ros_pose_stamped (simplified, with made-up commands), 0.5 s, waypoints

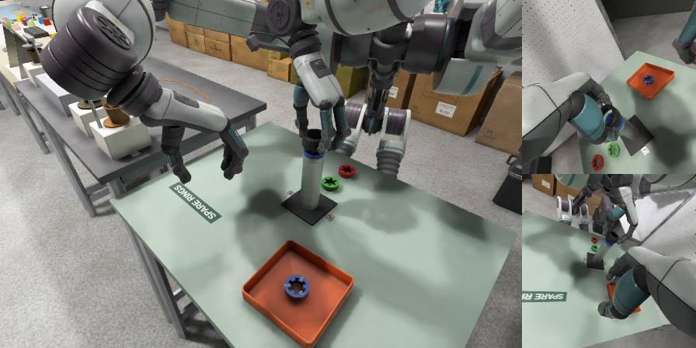R 676 -260 216, 0 0 -100, -64 76 0, 56, tips 22 19 153, 30 96 155, 6 96 155. L 481 -106 204, -1 0 -100, -57 -82 0, 50, tips 21 -22 153, 30 -92 155, 6 -92 155. Camera 1043 6 544, -73 -31 -61, -38 93 -3
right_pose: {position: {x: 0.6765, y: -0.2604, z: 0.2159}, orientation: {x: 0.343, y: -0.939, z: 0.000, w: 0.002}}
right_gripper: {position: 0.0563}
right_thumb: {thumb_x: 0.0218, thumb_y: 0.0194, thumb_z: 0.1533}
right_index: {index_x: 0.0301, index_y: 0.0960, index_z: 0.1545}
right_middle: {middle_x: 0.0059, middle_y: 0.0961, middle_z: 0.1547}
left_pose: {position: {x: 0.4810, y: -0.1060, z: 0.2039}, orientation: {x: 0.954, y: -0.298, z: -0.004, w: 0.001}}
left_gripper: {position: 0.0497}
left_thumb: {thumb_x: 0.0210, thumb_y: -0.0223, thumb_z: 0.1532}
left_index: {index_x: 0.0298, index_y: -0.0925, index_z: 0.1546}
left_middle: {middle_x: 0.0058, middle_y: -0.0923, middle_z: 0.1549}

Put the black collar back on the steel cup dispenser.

right_pose: {position: {x: 0.6765, y: -0.2604, z: 0.2158}, orientation: {x: 0.343, y: -0.939, z: 0.000, w: 0.002}}
right_gripper: {position: 0.0568}
right_thumb: {thumb_x: 0.0218, thumb_y: 0.0195, thumb_z: 0.1533}
right_index: {index_x: 0.0301, index_y: 0.0961, index_z: 0.1545}
right_middle: {middle_x: 0.0059, middle_y: 0.0965, middle_z: 0.1547}
left_pose: {position: {x: 0.4811, y: -0.1061, z: 0.1925}, orientation: {x: 0.954, y: -0.298, z: -0.004, w: 0.001}}
left_gripper: {position: 0.0343}
left_thumb: {thumb_x: 0.0230, thumb_y: -0.0343, thumb_z: 0.1512}
left_index: {index_x: 0.0294, index_y: -0.0842, index_z: 0.1538}
left_middle: {middle_x: 0.0058, middle_y: -0.0873, middle_z: 0.1529}
